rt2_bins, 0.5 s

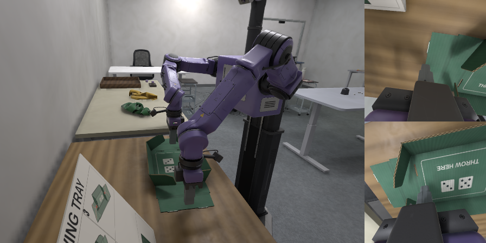R 465 49 62, 1 0 -100, 21 98 0, 0. L 545 390 39, 1 3 -100, -22 -98 -3, 0. Base. Camera 789 846 495, -39 -85 -36, -91 40 4

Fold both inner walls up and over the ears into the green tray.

0 116 54 140 126 129 128 255 130 136 128 129 128 128 255 128 128 128
